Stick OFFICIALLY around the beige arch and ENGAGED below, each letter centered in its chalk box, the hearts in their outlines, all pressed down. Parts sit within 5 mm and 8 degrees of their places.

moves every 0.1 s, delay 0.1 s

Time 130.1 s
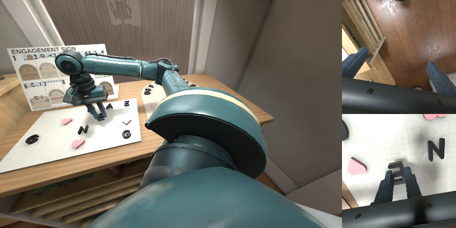C539 R429581345499600500404499471021e498543361 L404518216500600500467500405110e434482150 E428540

R552501537
R552500537500499499500
R552500537
R551502536
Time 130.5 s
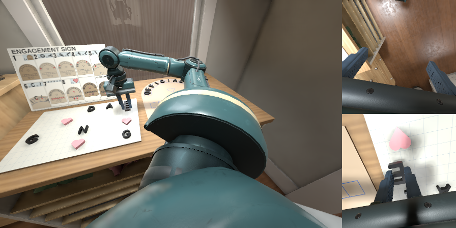C539 R452582361499600500404500470021e523541362 L404518216500600500467500405110e434482150 E428540

R550504536
R545509533
R538514528
R528513520500499500500e522499491
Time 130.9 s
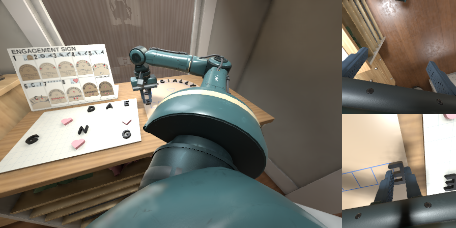C539 R473585376499600501404500471021e543538356 L404518216500600500467500405110e434482150 E428540

R519509513
R509505507
R503502502
hold
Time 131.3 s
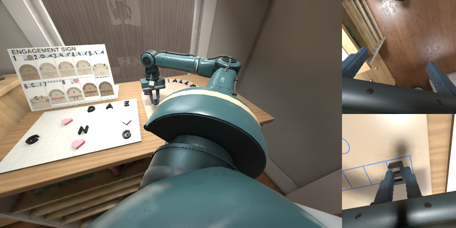C539 R480588380499600501405499470021e550538353 L404518216500600500467500405110e434482150 E428540

hold
R497505500499500499500
R495509501
R496511501
R499509501
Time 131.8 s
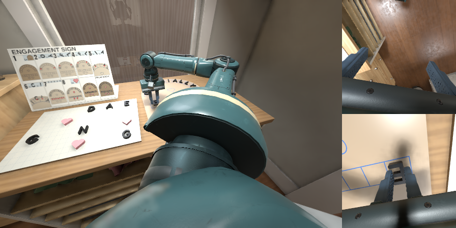C539 R479590381500600500405500470021e549538354 L404518216500600500467500405110e434482150 E428540

R500506500
hold
hold
R500500500500500500500
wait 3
